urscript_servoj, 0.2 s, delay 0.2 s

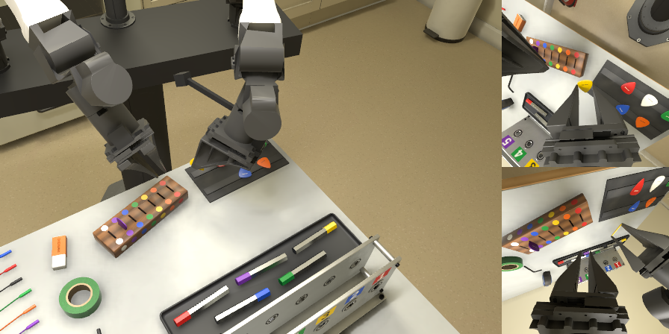R joints 24 31 91 17 81 28, 518 -49 101, 53 40 -75, -10 91 41, 14. L joints 20 52 58 58 69 68, 504 32 80, 6 -41 -91, -70 63 -33, 26. Camera 1039 -135 709, -58 30 -76, 39 92 6
servoj([0.4128, 0.5382, 1.5910, 0.3050, 1.4181, 0.4877]) # right
rq_move(208) # right
servoj([0.3492, 0.9063, 1.0098, 1.0090, 1.2000, 1.1845]) # left
rq_move(167) # left

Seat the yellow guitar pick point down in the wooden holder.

servoj([0.4655, 0.4126, 1.8406, 0.0130, 1.3839, 0.7945]) # right
rq_move(209) # right
servoj([0.3028, 0.8014, 1.2170, 0.8707, 0.9946, 1.5684]) # left
rq_move(171) # left
